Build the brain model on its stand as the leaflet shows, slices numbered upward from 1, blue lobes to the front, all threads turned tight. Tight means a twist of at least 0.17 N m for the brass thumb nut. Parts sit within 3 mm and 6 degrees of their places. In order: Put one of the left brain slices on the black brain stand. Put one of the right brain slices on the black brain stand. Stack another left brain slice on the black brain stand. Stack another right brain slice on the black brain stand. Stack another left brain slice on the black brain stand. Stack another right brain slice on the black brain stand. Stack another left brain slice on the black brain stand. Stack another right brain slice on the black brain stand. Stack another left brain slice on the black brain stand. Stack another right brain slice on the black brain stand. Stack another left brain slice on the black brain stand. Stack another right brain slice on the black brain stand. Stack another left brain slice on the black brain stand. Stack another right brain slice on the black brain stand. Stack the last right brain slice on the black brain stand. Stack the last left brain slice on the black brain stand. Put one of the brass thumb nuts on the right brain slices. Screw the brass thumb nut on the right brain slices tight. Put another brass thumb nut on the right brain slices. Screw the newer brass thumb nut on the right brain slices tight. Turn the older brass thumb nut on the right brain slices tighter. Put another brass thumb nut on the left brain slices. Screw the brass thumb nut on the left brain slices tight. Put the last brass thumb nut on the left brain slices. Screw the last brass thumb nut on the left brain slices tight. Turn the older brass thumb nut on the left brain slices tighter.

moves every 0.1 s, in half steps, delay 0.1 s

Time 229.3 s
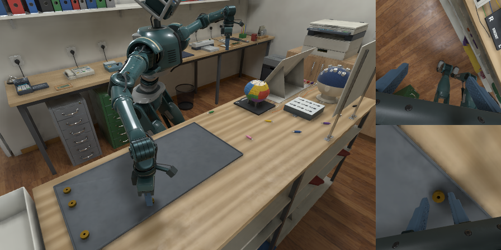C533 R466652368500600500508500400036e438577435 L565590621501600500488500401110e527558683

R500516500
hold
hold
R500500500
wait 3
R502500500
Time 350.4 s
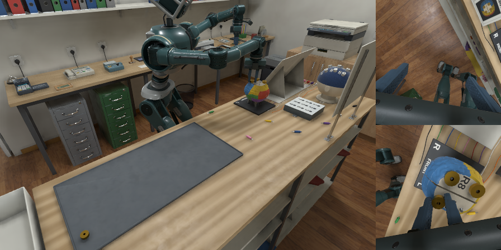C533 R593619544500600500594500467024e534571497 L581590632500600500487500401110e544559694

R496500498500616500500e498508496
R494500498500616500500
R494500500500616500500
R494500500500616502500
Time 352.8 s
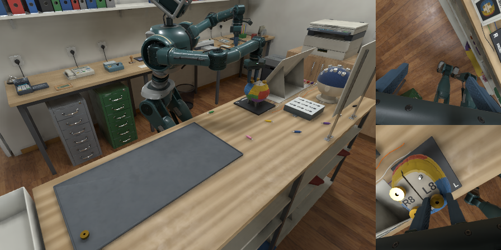C533 R592619544500600500408500460030e534572497 L581590632501600500487500401110e544558694

R500500500500382500500
R500500500500382500500
R500500500500384500500
R500500500500384500500
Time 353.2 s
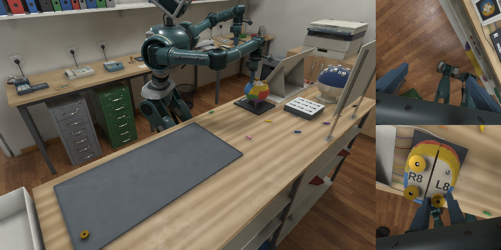C533 R592619544500600500474500403030e534572497 L581590632501600500487500401110e544558694

R500500500500384500500
R500500500500384500500
R500500500500382500500
R500500500500382500500
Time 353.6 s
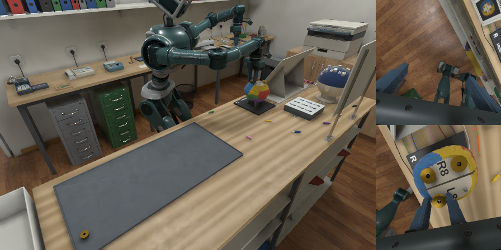C533 R592619544500600500559500419030e534572497 L581590632501600500487500401110e544558694

R500500500500384500500
R500500500500384500500
R500500500500384500500
R500500500500384500500
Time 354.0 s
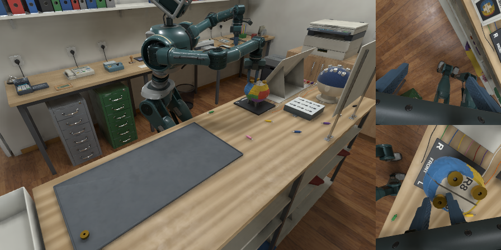C533 R592619544500600500600500496030e534571497 L581590632501600500487500401110e544558694

R502500500500382500500
R502500500500382500500
R500500500500384500500
R500500500500384500500
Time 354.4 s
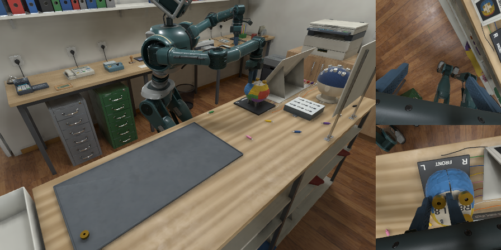C533 R592619544500600501565500576030e534571497 L581590632501600500487500401110e544558694

R500500500500384500500
R500500500500384500500
R500500500500390500500
R500500500500432500500
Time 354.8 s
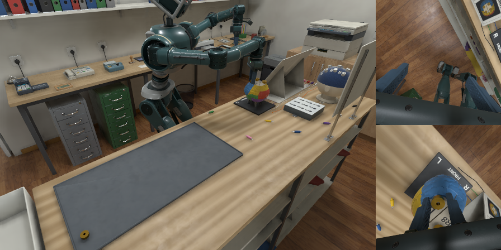C533 R592619544500600501482499598030e534571497 L581590632501600500487500401110e544558694

hold
hold
R500498500500500500500
hold
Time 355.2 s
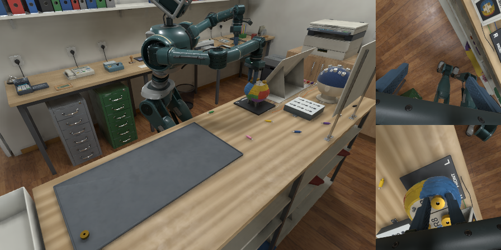C533 R592619544500600501454499589030e534571497 L581590632501600500487500401110e544558694

R500500500500508500484
R500502500500550500500
R500502500500594500500
R498500502500612500500
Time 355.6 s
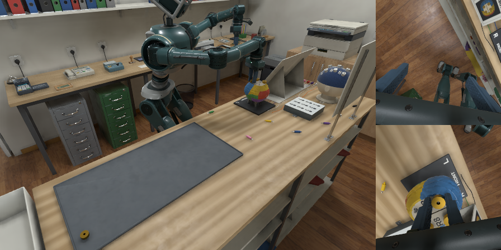C533 R592619544500600500469499595024e534571497 L581590632501600500487500401110e544558694

R498500502500616500500
R498500500500618500500
R498500500500618500500
R498500500500616500500e502508502
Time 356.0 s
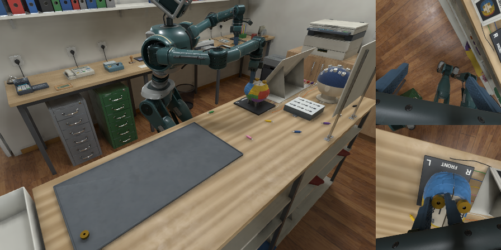C533 R593619544500600500553500585024e534571497 L581590632501600500487500401110e544559694

R498500500500616500500
R498500500500618500500
R498500500500616500500
R496502500500616500500
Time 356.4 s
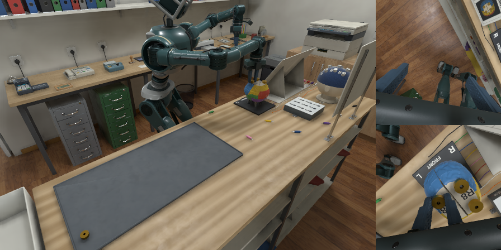C533 R593619544500600500599500511024e534572497 L581590632500600500487500401110e544559694

R496502500500616500500
R496502500500616500500
R496502500500618500500
R496502500500618500500
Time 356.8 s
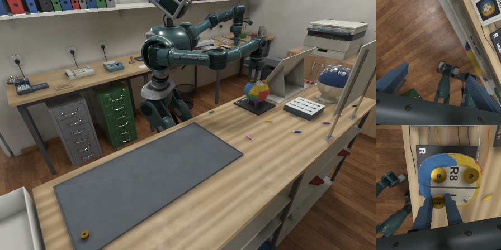C533 R593619544501600500571500430024e534572497 L581590632501600500487500401110e544559694

R494502500500616500500
R494502500500616500500
R494502500500616502500
R494502500502616502500
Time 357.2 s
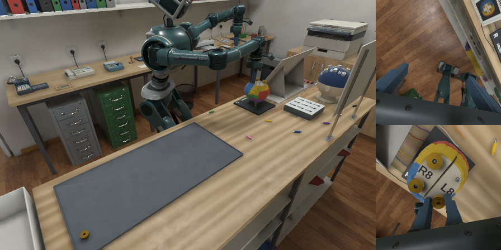C533 R593619544501600500489500401024e534572497 L581590632500600500487500401110e544559694

R494502502502616502500
R494502502502616502500
R494502502502618502500
R496502502502618502500
